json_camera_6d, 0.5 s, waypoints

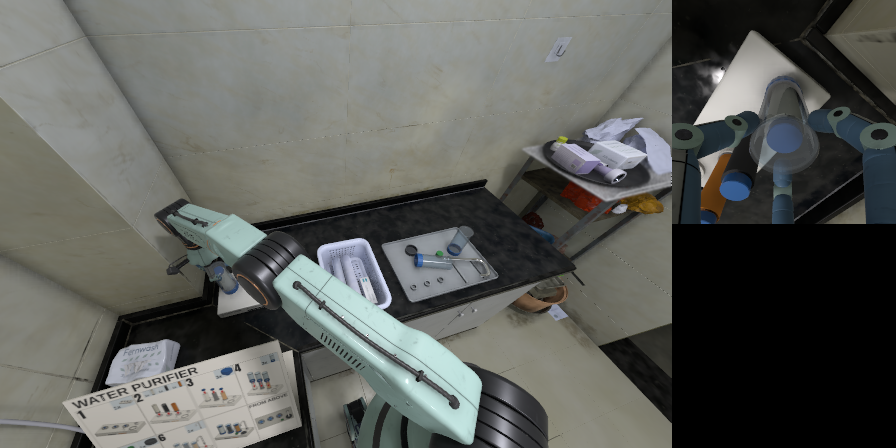R -395 153 747, 0 67 74, -40 -68 61, 49, tips 0 -32 146, 29 15 146, -29 16 146. Base. Head -16 48. Camera 827, 0 -67 -74
{"arm": {"position": [-0.395, 0.153, 0.747], "rotation": [-0.916, 0.294, -0.273, -0.401, -0.679, 0.614], "gripper": 0.049, "thumb": [0.000, -0.032, 0.146], "index": [0.029, 0.015, 0.146], "middle": [-0.029, 0.016, 0.146]}, "base": [0.000, 0.000, 0.000], "head": [-0.274, 0.832]}

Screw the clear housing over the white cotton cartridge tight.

{"arm": {"position": [-0.396, 0.150, 0.748], "rotation": [-0.935, 0.261, -0.242, -0.356, -0.693, 0.627], "gripper": 0.056, "thumb": [0.000, -0.037, 0.146], "index": [0.033, 0.018, 0.146], "middle": [-0.033, 0.018, 0.146]}, "base": [0.000, 0.000, 0.000], "head": [-0.275, 0.832]}
